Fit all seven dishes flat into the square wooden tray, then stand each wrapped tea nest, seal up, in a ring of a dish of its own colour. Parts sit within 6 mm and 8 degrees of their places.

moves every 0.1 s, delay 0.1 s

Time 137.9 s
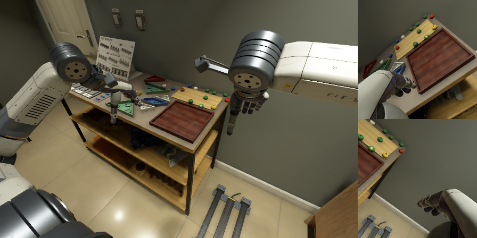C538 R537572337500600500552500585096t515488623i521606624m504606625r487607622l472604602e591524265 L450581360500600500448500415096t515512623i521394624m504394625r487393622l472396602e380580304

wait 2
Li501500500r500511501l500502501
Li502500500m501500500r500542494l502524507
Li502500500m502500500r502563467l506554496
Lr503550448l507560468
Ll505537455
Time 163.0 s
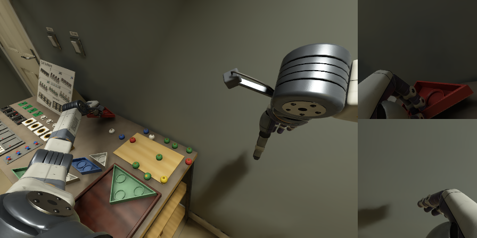C538 R548572316500600500559500580096t515488623i521606624m504606625r487607622l472604602e604522252 L381639433498595531505531405000t515459624i525448626m507446625r490460560l479461554e402600316

L515488460499524500500
L517490454499528499500
L518494452499530499500r499499499l500499499
L519498452498530500500
L519500452498530500500
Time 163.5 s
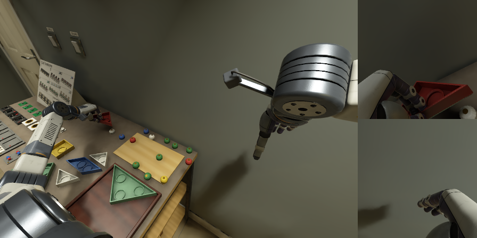C538 R548572316500600500559500580096t515488623i521606624m504606625r487607622l472604602e604522252 L389634412510596527465529411000t515459624i524448626m506446625r490459557l479459552e390603301

L519500452499530500500r500499499l500499499
L518501452499530500500
L516501456499528500500
L514500465499523499500
L509499477499515499500
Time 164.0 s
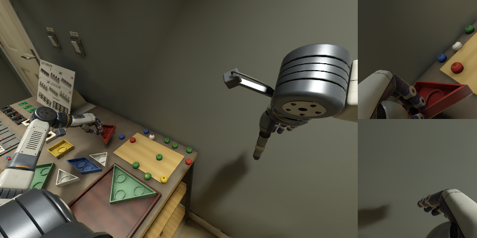C538 R548572316500600500559500580096t515488623i521606624m504606625r487607622l472604602e604522252 L398634389520596518426527438000t515459624i524448626m506446625r490458556l478458551e386606290

L505499489
L501500497499502500500
hold
hold
Lr500499500l502503503
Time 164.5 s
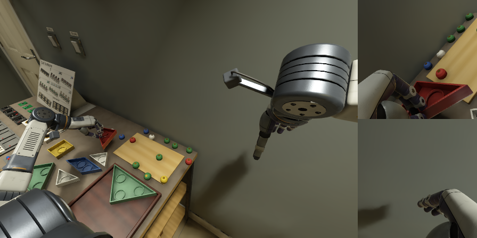C538 R548572316500600500559500580096t515488623i521606624m504606625r487607622l472604602e604522252 L400634384521596515421526445000t515459624i524448626m506446625r490458556l478458551e386606289

hold
Ll502503503
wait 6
R500499500
R500497500 L500500500
R500494500e500494500 Le502497500
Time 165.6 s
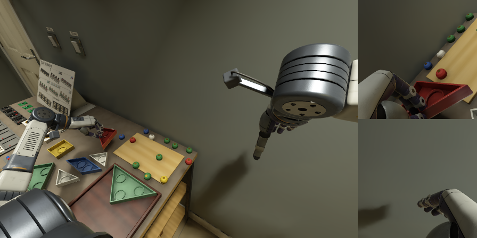C538 R548572316500600500559500580096t515488623i521606624m504606625r487607622l472604602e604522252 L400634384522596515421526445000t515459624i524448626m506446625r490457557l480462554e385606289

R500491500e500490500 Le503494500
R500488499e500487500 Le504491499
R500487499e500486500 L500501499e504490499
R500484500e500483500 Le504488499
R500481500e500481500 Le505486500
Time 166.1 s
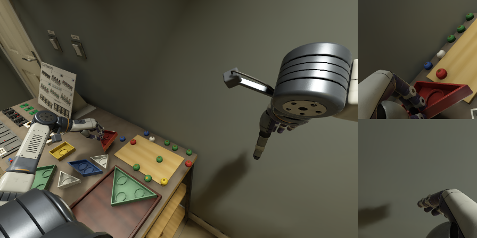C538 R548572316500600500559500580096t515488623i521606624m504606625r487607622l472604602e604522252 L400638384521596515421526445000t515459624i524448626m506446625r490457557l480462554e387608289

R500479500e500479500 Le505484501
R500478500e500478500 Le506483501
R500478500e500478500 Le506483501
R500477500e500477500 Le506483502
R500477500e500477500 Le506483502
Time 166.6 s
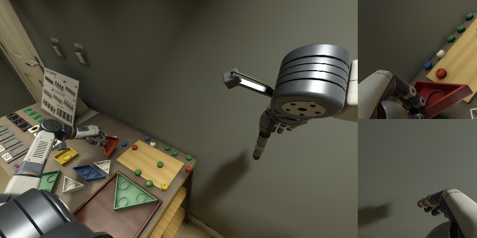C538 R548572316500600500559500580096t515488623i521606624m504606625r487607622l472604602e604522252 L400649384522596515421526445000t515459624i524448626m506446625r490457557l480462554e389611289

R500478500e500478500 Le506483503
R500478500e500479500 Le506483503
R500480499e500480500 Le506484503
R501482500e500481500 Le505485503
R501484500e500484500 Le505487503
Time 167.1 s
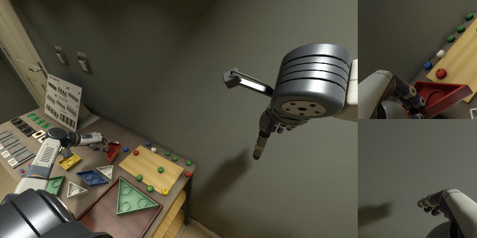C538 R548572316500600500559500580096t515488623i521606624m504606625r487607622l472604602e604522252 L400661384522596515421526445000t515459624i524448626m506446625r490457557l480462554e393613290

R500486500e500487500 L500499500e504489503
R500489500e500489500 L500498500e503491503
R500493500e500492500 Le502494502
R500496500
R500498499
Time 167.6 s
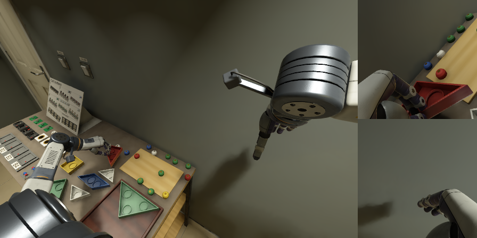C538 R548572317500600500559500580096t515488623i521606624m504606625r487607622l472604602e604522252 L400667384522596515421526445000t515459624i524448626m506446625r490457557l480462554e395615291

hold
hold
hold
L505500488500507500500
L510500476500515500500
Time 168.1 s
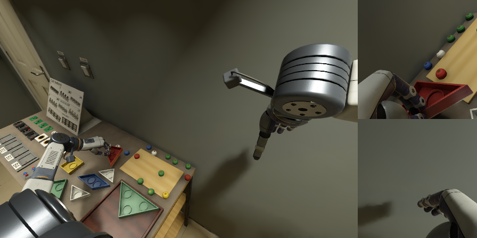C538 R548572316500600500559500580096t515488623i521606624m504606625r487607622l472604602e604522252 L400667384522596515421526445000t515459624i524448626m506446625r490457557l480462554e395615291

L515501462500524500500
L518500455500528501500
L521500450499531501500
L522500449499531501500
L521499449499532501500
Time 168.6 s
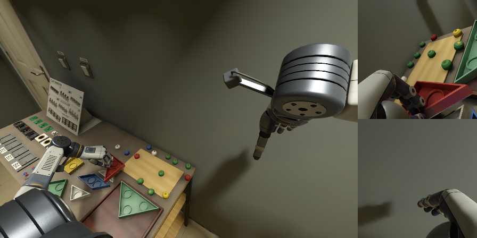C538 R548572316500600500559500580096t515488623i521606624m504606625r487607622l472604602e604522252 L408667363524597505404525484000t515459624i524448626m506446625r490457557l480462554e392615285

L521500449500532501500
L521499449500532500500
L521500449499531500500e486489484
L521499449499531501500e482483487
L521499449500531501500e480478490
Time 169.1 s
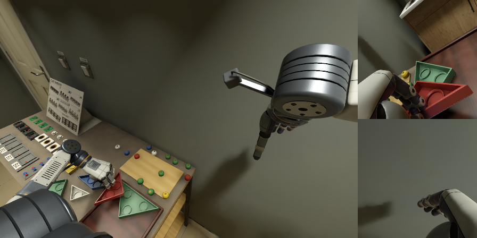C538 R548572316500600500559500580096t515488623i521606624m504606625r487607622l472604602e604522252 L418668338521598493409522535000t515459624i524448626m506446625r490457557l480462554e387614275

L522500449500532500500e482478492
L522500449500531500500e485481495
L522501449500531500500e485479501
L522501448500531500500e488481503
L522503449500531500500
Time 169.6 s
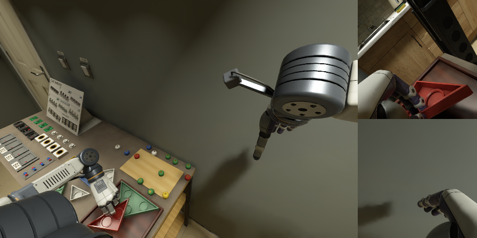C538 R548572316500600500559500580096t515488623i521606624m504606625r487607622l472604602e604522252 L428668312513598485440520578000t515459624i524448626m506446625r490457557l480462554e379603272

L522504450500530500500
L518505457500526500500
L513504468500519500500
L507502483500511500500
L503500494
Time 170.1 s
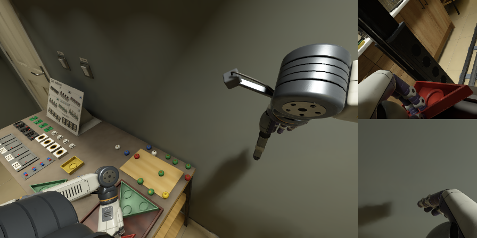C538 R548572316500600500559500580096t515488623i521606624m504606625r487607622l472604602e604522252 L437670291504598482478519596000t515459624i524448626m506446625r490457557l480462554e377601273

hold
hold
hold
L501502501496498499500e501501504
L502505503493496498500e503502509
L502506505492496497500e504503512
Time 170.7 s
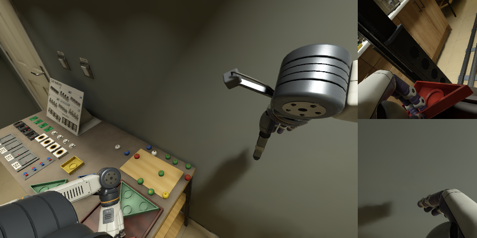C538 R548572316500600500559500580096t515488623i521606624m504606625r487607622l472604602e604522252 L437671290505598480479520596000t515459624i524448626m506446625r490457557l480462554e378601274

R500500501 L502506505492496498500e504503511
L502508503495497499500e505505507
L501511500
L500514499
L500514499
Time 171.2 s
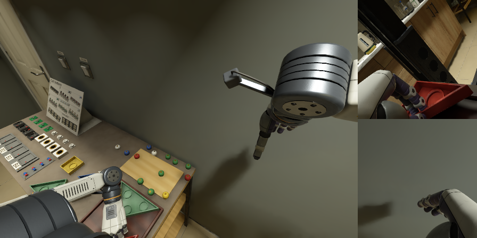C538 R548572316500600500559500580096t515488623i521606624m504606625r487607622l472604602e604522252 L438675291509595471475531592000t515459624i524448626m506446625r490457557l480462554e380603278

L501511499
L501508498
hold
L500501498
hold
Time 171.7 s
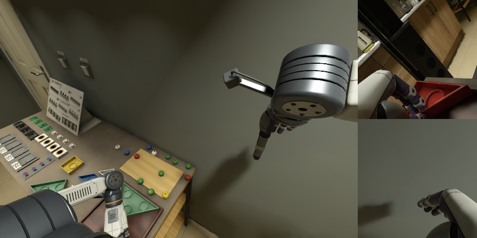C538 R548572316500600500559500580096t515488623i521606624m504606625r487607622l472604602e604522252 L438680291509595471475531592000t515459624i524448626m506446625r490457557l480462554e382606277

hold
L500501499t505468483i495517492m498517490l500500501
Lt501488496i498506498m499506497l499500500
L500499499t500501500i500499500m500499500l501500500
L499495500t500503500i501497500m500497500l501500500
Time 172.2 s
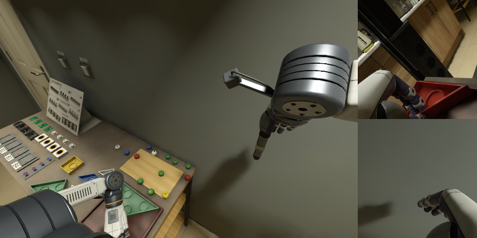C538 R548572316500600500559500580096t515488623i521606624m504606625r487607622l472604602e604522252 L438680290509595471475530592000t515460624i524447626m506446626r490457557l479462554e382606277

L499486500t500504500i501495500m500495500
L499480502500499500500t501507500i501490500m500492500r500502503l500500503
L495481512501493500500t501507500i500493500m500495500r500501503
L490486524502486501500t500504500r500502507
L485489537504478502500t500501500i499500500l500500501
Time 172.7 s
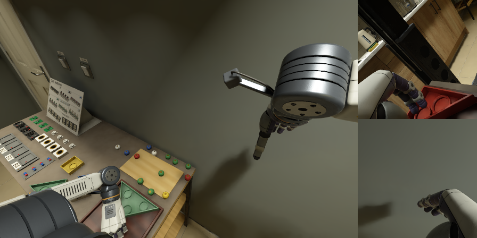C538 R548572316500600500559500580096t515488623i521606624m504606625r487607622l472604602e604522252 L437673294510596472469529590016t515468624i525438626m507438626r490458559l479462557e379602278

L482491546505473503500r500501505l500500501
L480493550505470504500
L480495550505470504500l500499501
L480498549505470505500r500500501
L481499550504470505500l500499501
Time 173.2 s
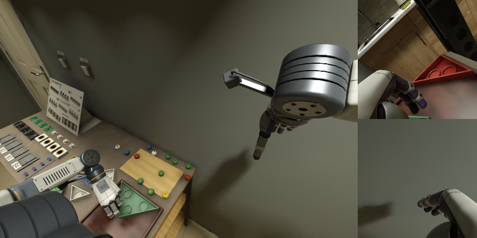C538 R548572316500600500559500580096t515488623i521606624m504606625r487607622l472604602e604522252 L428669317515598486429520568016t515469624i524438626m507438626r490460565l479462558e376598275

L481500551503469505500
L481501551503469506500l500499501
L481503551503470507500
L482505551502470507500
L482509552501470507500
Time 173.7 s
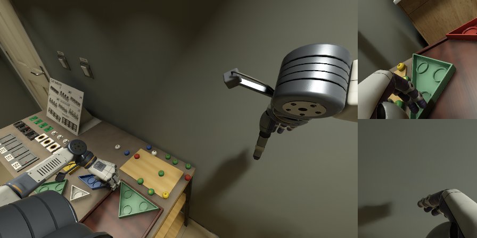C538 R548572316500600500559500580096t515488623i521606624m504606625r487607622l472604602e604522252 L419670343509600497403510523016t515469624i524438626m507438626r490460566l478461559e378601277

L482514550501471507500
L485516543501475506500
L489515532500481504500e508504515
L494510518500489503500
hold
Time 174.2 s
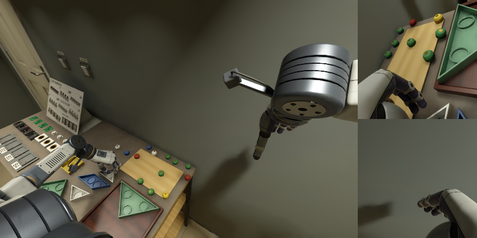C538 R548572316500600500559500580096t515488623i521606624m504606625r487607622l472604602e604522252 L411676364501600499402501480016t515469624i524438626m507438626r490460566l478461559e383604286

hold
hold
L501506500
L501512501501501500500
L500516501
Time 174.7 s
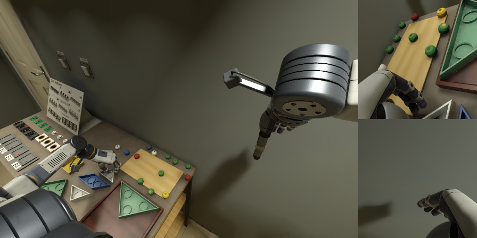C538 R548572316500600500559500580096t515488623i521606624m504606625r487607622l472604602e604522252 L411678365500600500402500479016t515469624i524438626m507438626r490460566l478461559e383604287

L500515500
L500510500
hold
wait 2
Lt500495500i500506500m500506500
hold
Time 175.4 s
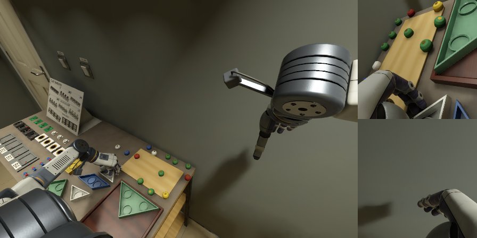C538 R548572316500600500559500580096t515488623i521606624m504606625r487607622l472604602e604522252 L411683365500600500402500480016t515469624i524438626m507438626r490460566l478461559e386607288

Lt500495500i500507500m500506500
Lt500495500i500507500m500506500
Lt500496500i500506499m500506499
Lt500495500
Lt501490497i498507498m499504498
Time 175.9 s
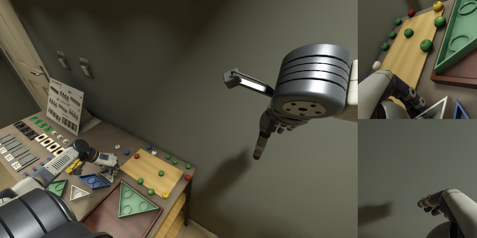C538 R548572316500600500559500580096t515488623i521606624m504606625r487607622l472604602e604522252 L411683365500600500402500480001t515463625i524447626m507447626r490460566l478461559e386607288

Lt503473487i496514494m498511493r500500497l501500498
L500497500t506460476i493521489m498519488
L500490500t506458473i493523487m498521486r500500497l501500497
L500480500i492522489r500500497
L500472499r500500497l500500498
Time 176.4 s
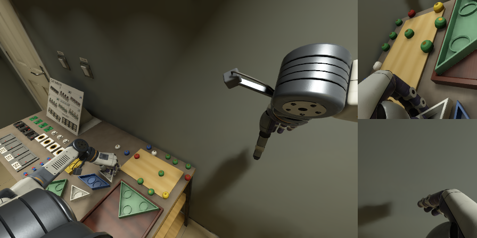C538 R548572316500600500559500580096t515488623i521606624m504606625r487607622l472604602e604522252 L411681365500600500402500480000t515460624i525449625m506448625r490460563l479461557e385606287

L502471493i493523488r500500497l500500498
L507478483r500500497l500500498
L512486470500499499500
L516490459t507459474r500499498l500499498
L518493452500500499500
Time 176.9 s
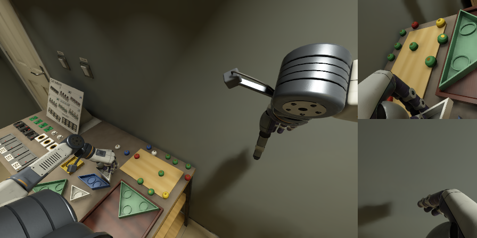C538 R548572316500600500559500580096t515488623i521606624m504606625r487607622l472604602e604522252 L413670359500600501402500479000t515460624i524449626m507448625r491460559l479460554e379601279

L519495452e493496457
L520498452500500499500r499499498l500499498e495496457
L520499451e498496457
L519501452500500498500e501497457
L519501451r500498499e508503454
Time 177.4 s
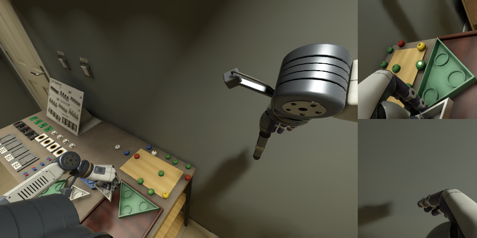C538 R548572316500600500559500580096t515488623i521606624m504606625r487607622l472604602e604522252 L423668335501600501402502479000t515460624i524449626m507448625r490459556l478459551e375600257

L519503452e517511451
L520504451e526517446
L518505456500500499500e527514452
L514505464e526512460
L509504477e520508474
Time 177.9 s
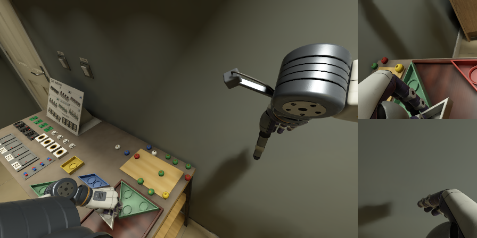C538 R548572316500600500559500580096t515488623i521606624m504606625r487607622l472604602e604522252 L432669311503600502402503479000t515460624i524449626m507448625r490457556l478459551e384604232

L504502490e511505489
L501501498
hold
hold
Ll502503503
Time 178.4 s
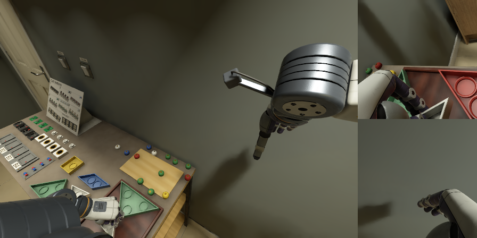C538 R548572316500600500559500580096t515488623i521606624m504606625r487607622l472604602e604522252 L434670304504600501402504479000t515460624i524449626m507448625r490457556l478459551e390607225

hold
hold
Ll501501502
hold
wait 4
L498504501498497497500
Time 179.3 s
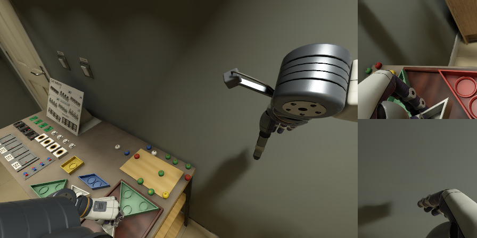C538 R548572316500600500559500580096t515488623i521606624m504606625r487607622l472604602e604522252 L434670304504600501402504479000t515460624i524449626m507448625r490457556l480462554e389607225

L497508502496495495500
L498511501496496496500
L500510500
L501509499
L503507499
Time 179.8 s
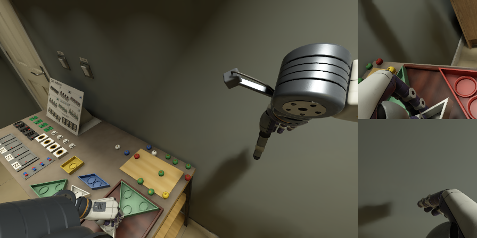C538 R548572316500600500559500580096t515488623i521606624m504606625r487607622l472604602e604522252 L434674305508600497404507474000t515460624i524449626m507448625r490457556l480462554e391608226

L502508499
L501510499
L501510500
L501508500
hold
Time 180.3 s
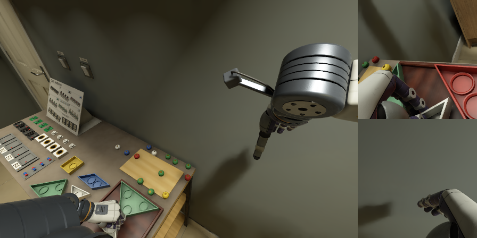C538 R548572316500600500559500580096t515488623i521606624m504606625r487607622l472604602e604522252 L435679304508600497404507474000t515460624i524449626m507448625r490457556l480462554e392610226

L500501500
hold
hold
L500501500t503477490i496512495m499511494l499500500
Lt499500500i500501500m500501500l500500501
L500499500t500502500i500498500m500498500l501500500
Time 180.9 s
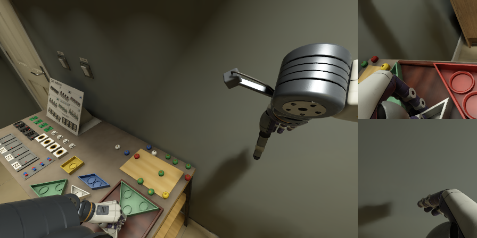C538 R548572316500600500559500580096t515488623i521606624m504606625r487607622l472604602e604522252 L435680304508600497404507474000t515460624i524449626m507448625r490457556l479462554e392611227

L500496500t500504500i501496500m499496500l501500500
L500487500t500507499i500489499m500491499r500501502l500500501
L498480502500499500500t501507500i501487499m499492500r500504504l500499503
L491481509500493500500t500504500i500490498r500501505l500500503
L483486519500486501500t500500501i500497499r500501503
